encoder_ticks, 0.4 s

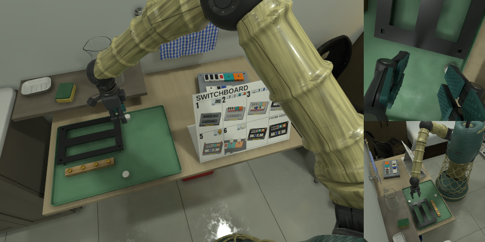R joints 130 7 10 84 -17 -48 -34, 858 -208 121, -1 0 -100, 73 -69 -1, 52. Torso joints 561. Base. Camera 367 64 800, 31 -47 -82, -83 -55 0
3523,2130,2165,3007,1855,1499,1664,52,561,0,0,2048

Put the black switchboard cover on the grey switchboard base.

3450,2064,2205,2858,1877,1430,1677,52,561,0,0,2048
